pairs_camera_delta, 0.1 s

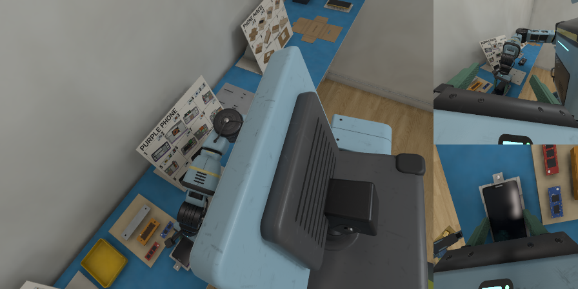R -102 369 816, -11 72 68, -84 -43 33, 72. L -129 409 444, 10 -78 61, 99 12 0, 110. Base. Camera 1760, -10 -49 -87

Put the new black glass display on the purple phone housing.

R: position x=+0 y=+1 z=+2 grip=-3 | L: position x=+0 y=+0 z=+0 | base forward=+0 left=+0 turn_left=+0.0
